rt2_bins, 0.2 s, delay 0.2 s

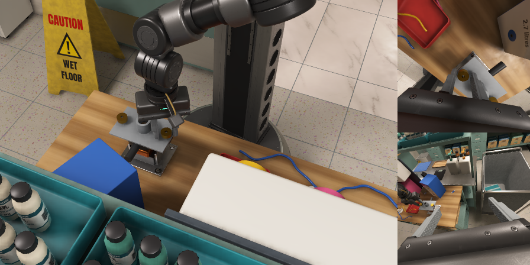R 443 -373 428, 74 34 -58, 42 -91 -1, 110. L 513 111 124, 0 0 -100, 67 -74 0, 32. Camera 1029 536 972, -51 -33 -79, -54 84 -1

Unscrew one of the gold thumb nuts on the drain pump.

0 128 128 128 128 128 128 0 128 129 128 128 128 42 180
